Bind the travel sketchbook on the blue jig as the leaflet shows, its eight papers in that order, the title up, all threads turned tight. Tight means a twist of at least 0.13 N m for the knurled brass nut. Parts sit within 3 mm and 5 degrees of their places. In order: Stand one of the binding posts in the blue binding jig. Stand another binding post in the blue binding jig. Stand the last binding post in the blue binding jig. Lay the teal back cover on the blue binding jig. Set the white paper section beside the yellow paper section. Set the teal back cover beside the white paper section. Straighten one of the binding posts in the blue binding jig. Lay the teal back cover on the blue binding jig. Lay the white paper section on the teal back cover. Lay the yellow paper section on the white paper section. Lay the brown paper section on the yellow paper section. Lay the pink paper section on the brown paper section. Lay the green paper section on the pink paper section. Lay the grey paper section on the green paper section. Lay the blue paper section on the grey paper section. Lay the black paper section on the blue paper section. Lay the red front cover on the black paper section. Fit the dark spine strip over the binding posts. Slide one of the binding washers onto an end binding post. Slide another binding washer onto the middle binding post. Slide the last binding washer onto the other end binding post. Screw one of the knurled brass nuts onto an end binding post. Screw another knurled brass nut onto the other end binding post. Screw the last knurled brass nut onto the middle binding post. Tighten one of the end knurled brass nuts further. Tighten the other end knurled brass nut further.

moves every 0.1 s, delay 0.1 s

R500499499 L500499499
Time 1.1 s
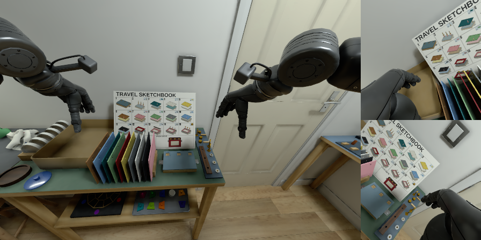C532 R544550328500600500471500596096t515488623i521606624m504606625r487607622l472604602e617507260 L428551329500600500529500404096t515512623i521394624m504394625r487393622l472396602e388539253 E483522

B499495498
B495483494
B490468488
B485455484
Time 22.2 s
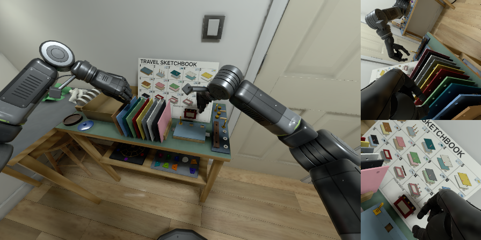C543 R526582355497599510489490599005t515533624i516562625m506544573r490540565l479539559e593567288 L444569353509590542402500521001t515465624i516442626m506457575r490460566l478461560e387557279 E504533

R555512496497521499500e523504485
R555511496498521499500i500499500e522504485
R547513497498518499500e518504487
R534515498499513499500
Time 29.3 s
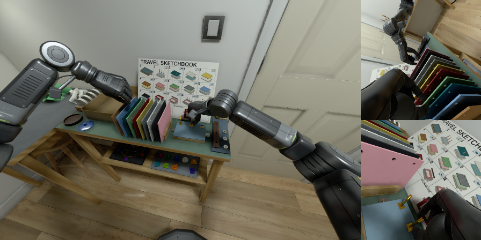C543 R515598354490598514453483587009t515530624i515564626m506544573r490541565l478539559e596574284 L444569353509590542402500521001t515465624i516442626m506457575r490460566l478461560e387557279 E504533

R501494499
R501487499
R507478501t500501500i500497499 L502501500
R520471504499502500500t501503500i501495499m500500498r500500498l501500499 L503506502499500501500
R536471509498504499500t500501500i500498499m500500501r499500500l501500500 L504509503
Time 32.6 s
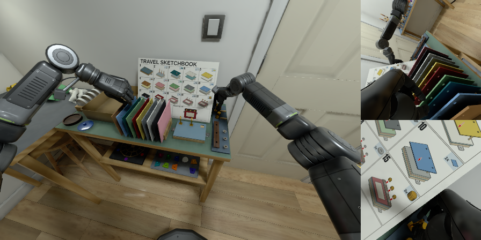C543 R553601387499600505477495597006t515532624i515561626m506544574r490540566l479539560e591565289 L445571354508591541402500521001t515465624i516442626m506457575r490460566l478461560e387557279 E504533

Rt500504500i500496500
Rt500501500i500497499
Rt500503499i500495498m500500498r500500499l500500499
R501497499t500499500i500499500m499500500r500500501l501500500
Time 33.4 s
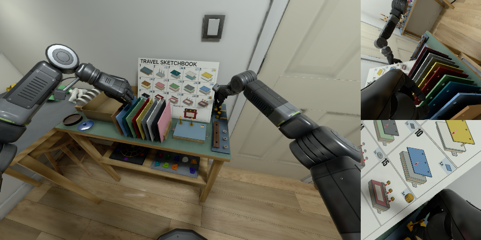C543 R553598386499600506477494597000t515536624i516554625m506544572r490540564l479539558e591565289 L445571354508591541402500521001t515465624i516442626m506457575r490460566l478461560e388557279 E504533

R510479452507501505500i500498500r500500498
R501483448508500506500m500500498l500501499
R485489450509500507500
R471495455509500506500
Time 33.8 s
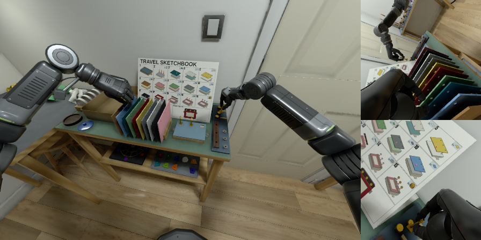C543 R554590369493598516479483596000t515536624i516555625m506544570r490540562l478540556e607568279 L444571354508591541402500521001t515465624i516442626m506457575r490460566l478461560e387558280 E504533

R460500461508500506500e508513488
R456503466508500506500e500514495
R456505469507500506500e494516499
R459507472507500505500e491519501
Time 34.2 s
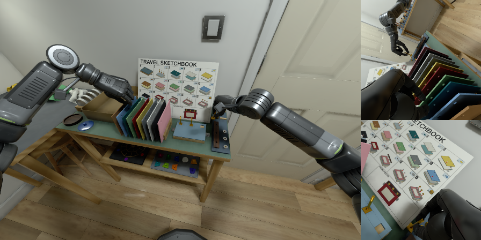C543 R540591356485595527481470594000t515536624i516554625m506544569r490540562l478540556e613573273 L445572354508591541402500521001t515465624i516442626m506457575r490460566l478461560e387558280 E504533

R472510480505500503500
R484513488503500502500
R494511495
hold
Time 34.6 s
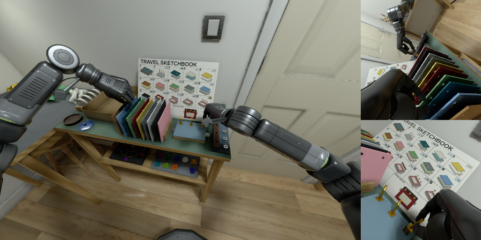C543 R530595349482593533482464592000t515536624i516554625m506544569r490540562l478540556e610579273 L445572354508591541402500521001t515465624i516442626m506457575r490460566l478461560e388558280 E504533

hold
hold
R500499501501502501500
R500500502502503503500
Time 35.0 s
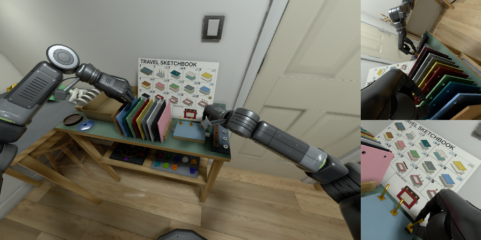C543 R529596349481593532482464592000t515536624i516554625m506544569r490540562l478540556e610580272 L445572354508591541402500521001t515465624i516442626m506457575r490460566l478461560e388558280 E504533

R499502502
R500503500501501501500
R501503499
R501503498
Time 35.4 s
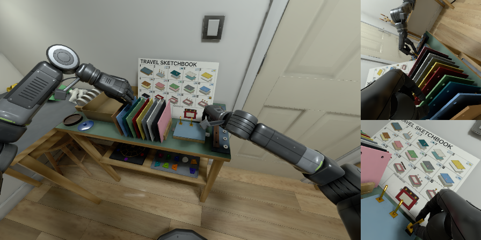C543 R529597350480592535486462592000t515536624i516554625m506544569r490540562l478540556e609582272 L445572354508591541402500521001t515465624i516442626m506457575r490460566l478461560e388558280 E504533

R501502498
R501500498
R502499497
R502499497
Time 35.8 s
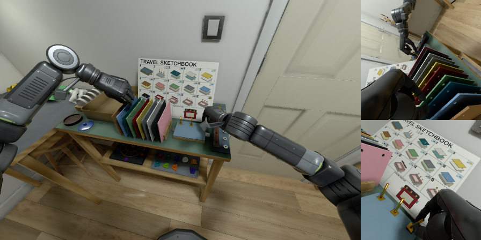C543 R529598350480592535486462592000t515536624i516554625m506544569r490540562l478540556e609583272 L445572354508591541402500521001t515465624i516442626m506457575r490460566l478461560e388558280 E504533

R502499497499500499500
Rt501502500
R500499499497500498500t500501500i500499500
R499500501495500497500t500499500i500501500
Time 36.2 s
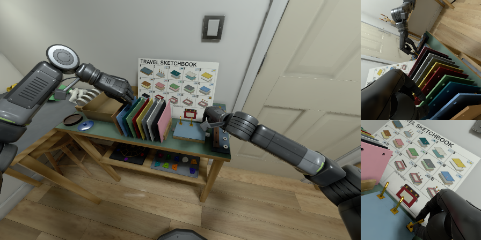C543 R530598349481592534485463592000t515536624i516554625m506544569r490540562l478540556e609582272 L445572354508591541402500521001t515465624i516442626m506457575r490460566l478461560e387558280 E504533

R498499503493500496500t500499500i500502500
R498499504492500494500t500498500i500502500
R497499505491500494500t500497500i500503500
R497499505491500494500t500494500i499508500m500500501r500500501l500500501
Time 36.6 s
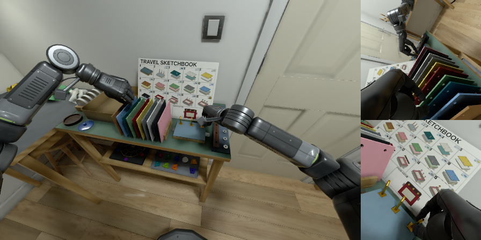C543 R529598350487596525483473595001t515534624i516556626m506544569r490540562l478540556e607580275 L445572354508591541402500521001t515465624i516442626m506457575r490460566l478461560e388558280 E504533

Rm500500502r500500502
Rt500497500m500499503l500500502
Rm500499503r500500502
R501498499500500500500m500500502r500500502
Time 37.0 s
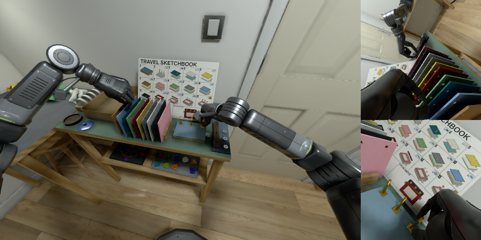C543 R528598351491598519482480596009t515529624i515563625m506543572r490540564l478540558e603577279 L445572354508591541402500521001t515465624i516442626m506457575r490460566l478461560e388558280 E504533

Rm500500502r500500502
Rl501499501
R500495499m500500501
R501487499
R503478496
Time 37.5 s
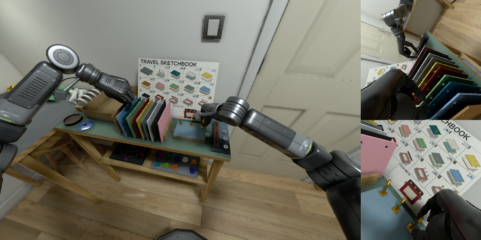C543 R528598351491598518482480596010t515529624i515564626m506543574r490540566l479539559e603577279 L445572354508591541402500521001t515465624i516442626m506457575r490460566l478461560e388558280 E504533

R506473492e506485501
R510474488
R512478487
R510485489
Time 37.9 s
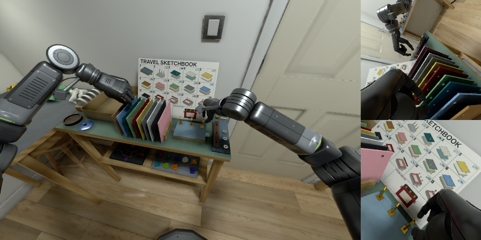C543 R530589349491598519482480596010t515529624i515564626m506543574r490540566l479539559e605572280 L445572354508591541402500521001t515465624i516442626m506457575r490460566l478461560e388558280 E504533

R506492494
hold
hold
hold
Rt500496501i500506501m500500504r500500501
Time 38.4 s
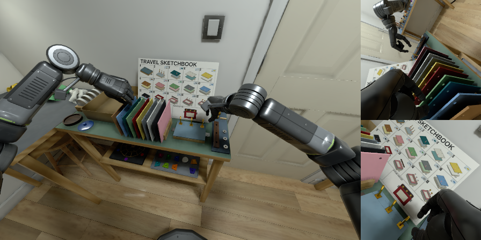C543 R532586346491598518482480596010t515529624i515564626m506543574r490540566l479539559e607570278 L445572354508591541402500521001t515465624i516442626m506457575r490460566l478461560e388558280 E504533

Rt500483502i499519502m499502519r500497512l501498505
Rt500472502i503530502m498522542r498512540l501500526
Rt500465498i503529499m496555545r495544553l497524546
Rt500473497i502523497m498553530r496568540l491558539
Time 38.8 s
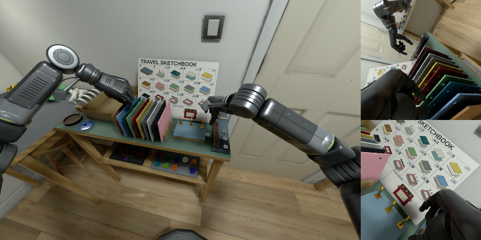C543 R532586346491598518482480596047t515508627i516588628m505553607r489542594l481536576e607570278 L445572354508591541402500521001t515465624i516442626m506457575r490460566l478461560e388558280 E504533

Ri504513497m500536509r500548517l492560518
Rm501518500r501528500l496542497
Rr501510498l500515495
Rl501506497
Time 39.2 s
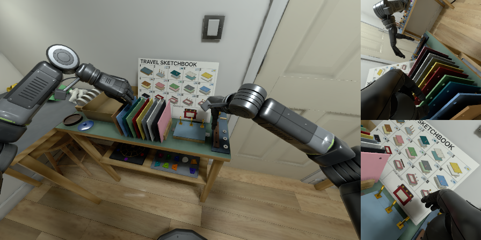C543 R532586346491598518482480596096t515488623i521605624m504603626r487602623l472600605e607570278 L445572354508591541402500521001t515465624i516442626m506457575r490460566l478461560e388558280 E504533

Rl500503498
hold
Rt500502501i500499500r500499500l500499501
R498498496500498497500t500512502i500494501m500494500r500493500l500496502 L501504500
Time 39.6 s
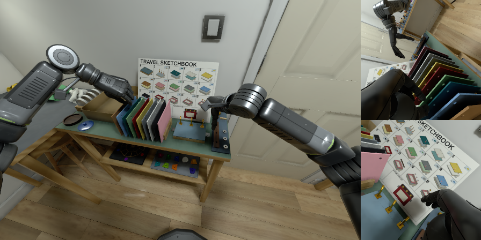C543 R532586346491598518482480596096t515488623i521606624m504606625r487607621l472602604e607570278 L445572354508591541402500521001t515465624i516442626m506457575r490460566l478461560e388558280 E504533

R493496492500493493500t500517502i500489501m500489500r500488500l500492504 L502513501
R488495487500489489500i500486501m500488500r500488500 L503520501
R485494484500486487500t500509500i500488500m500488500r500488500l500493503 L502521500i500501500
R484494483500485486500t500509499i500489500m500488500r500488500l500490502 L501515500t500496500i500505500
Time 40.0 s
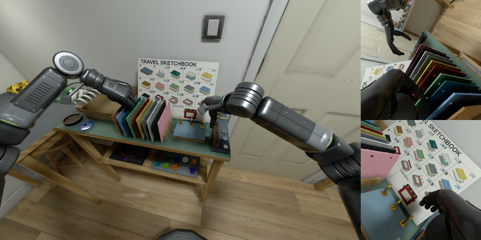C543 R530585343499598518471483594074t515504625i521592626m504594625r487594621l472594607e606568280 L445577354508591541402500521001t515465624i516442626m506457575r490460566l478461560e387560279 E504533

R484494483500484485500t500510500i500489500m500488500r500488500l500489501 L500507499
R484494483500484485500t500511500i500488500m500488500r500488500l500489500 Lt500496500i501506500
R485493483500485485500t500511500i500488500m500488500r500488500l500488500 Lt500496500
R484494482499485485500t500509500i500488500m500488500r500488500l500487500 Lt500498499i501504498m500500499l501500499
